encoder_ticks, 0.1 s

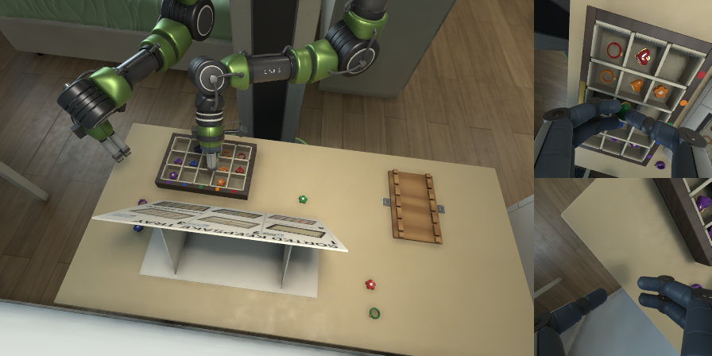R joints 20 -13 111 -40 -105 -86, 321 -380 62, 0 0 -100, 54 84 0, 36, tips 0 -28 130, 12 26 131, -12 26 131. L joints -63 -2 101 -32 -85 -108, 302 -116 61, -9 -8 -99, 98 16 -10, 5, tips 0 11 129, 12 -11 131, -12 -11 130. Torso joints 686. Base. Camera 716 54 730, -48 -3 -88, -11 99 3
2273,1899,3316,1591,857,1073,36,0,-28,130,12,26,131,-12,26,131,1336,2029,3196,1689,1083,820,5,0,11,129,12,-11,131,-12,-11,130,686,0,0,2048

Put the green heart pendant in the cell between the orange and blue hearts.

2273,1899,3316,1591,856,1074,36,0,-28,129,12,26,131,-12,26,131,1314,2059,3131,1661,1148,740,0,0,8,128,12,-8,129,-12,-9,129,686,0,0,2048
